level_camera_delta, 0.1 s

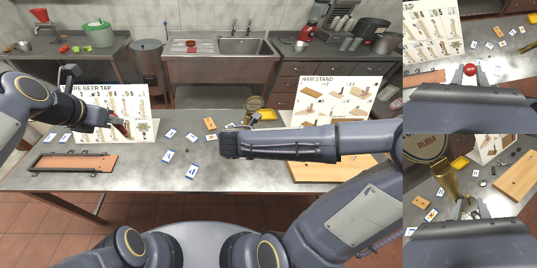R 194 462 383, 51 62 59, 76 0 -65, 34. L -267 324 339, 16 79 60, 97 0 -26, 28. Base. Head 0 49. Camera 658, 0 75 66, 100 0 0

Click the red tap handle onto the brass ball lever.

R500500500500502500516 L500500500500500500472 B500500500 E499500
